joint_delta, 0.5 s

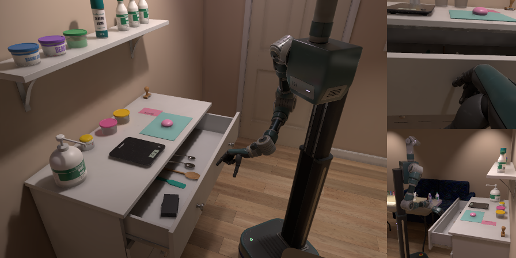R joints -26 14 -34 106 -63 -66 132, 342 -117 866, 58 11 -81, 42 -89 18, 61, tips 15 -7 124, 14 96 127, 6 43 74, -10 40 66, -21 39 60. Torso joints 894. Camera 909 805 1727, -34 -79 -51, -92 40 0

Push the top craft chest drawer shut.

R570552563477618545456505t500500500i502514496m500500500r500500500l500500500
